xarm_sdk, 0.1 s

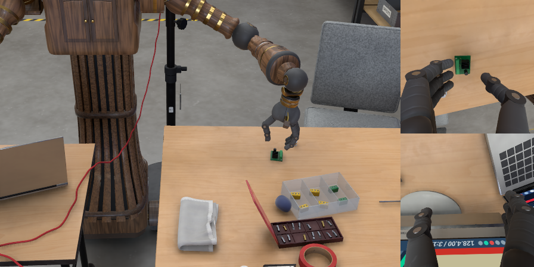R 661 -452 115, 0 0 -100, 0 100 0, 126, tips 0 -75 145, 23 74 147, 0 74 147, -23 74 147. L 448 637 78, -3 -12 -99, -27 -95 12, 50, tips 0 34 145, 23 -33 147, 0 -33 146, -23 -33 146. Camera 1901 248 1085, -83 7 -56, 7 100 3
right.set_servo_cartesian([660.5, -451.8, 115.0, -180.0, 0.0, -180.0])
right.set_gripper_position(850)
right.move_thumb(0.0, -75.3, 145.1)
right.move_index(23.0, 73.6, 146.7)
right.move_middle(0.0, 73.6, 146.7)
right.move_ring(-23.0, 73.6, 146.7)
left.set_servo_cartesian([448.2, 637.1, 77.9, 172.8, -0.6, -15.9])
left.set_gripper_position(334)
left.move_thumb(0.0, 34.2, 145.1)
left.move_index(23.0, -32.7, 146.6)
left.move_middle(0.0, -33.0, 146.4)
left.move_ring(-23.0, -32.7, 146.5)

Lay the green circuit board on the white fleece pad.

right.set_servo_cartesian([660.8, -451.9, 114.7, -180.0, 0.0, -180.0])
left.set_servo_cartesian([444.5, 640.6, 77.6, 173.0, 0.2, -14.9])
left.set_gripper_position(340)
left.move_thumb(0.0, 35.1, 144.9)
left.move_index(23.0, -32.7, 146.5)
left.move_middle(0.0, -33.1, 146.3)
left.move_ring(-23.0, -32.5, 146.4)
